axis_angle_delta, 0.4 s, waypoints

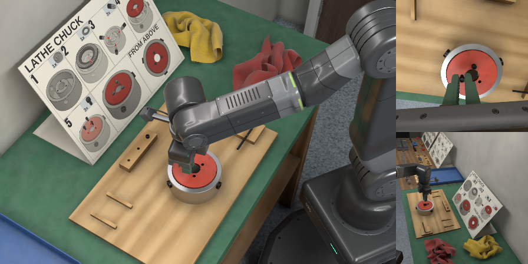R 473 -155 104, 0 0 -100, -65 -76 1, 9. Camera 715 489 1147, -23 -55 -80, -92 39 -1

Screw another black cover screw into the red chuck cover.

position: -0.9 1.0 -0.7; rotation: 0.03 -0.02 1.00 15.3; gripper: 0.0
